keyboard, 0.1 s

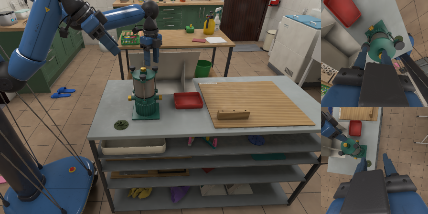R -160 232 657, 54 82 17, 30 0 -95, 49. L -45 381 884, 0 100 0, -70 0 -71, 43. Base. Camera 682, -1 59 80, 100 1 0

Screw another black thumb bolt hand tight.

L> a4 r2 s6 q12
